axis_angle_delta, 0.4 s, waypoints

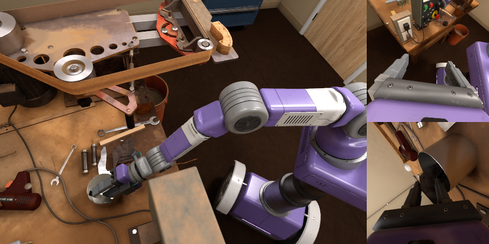R 467 -716 831, 69 -55 -47, -15 53 -84, 36. L 428 24 1112, -3 -75 -67, -100 4 0, 94. Camera 542 -491 1567, -51 -13 -85, -44 89 13

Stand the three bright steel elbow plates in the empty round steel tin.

right position: 0.0 0.1 0.0; rotation: -0.29 0.95 0.11 0.6; gripper: 5.1
left position: 0.0 0.0 0.0
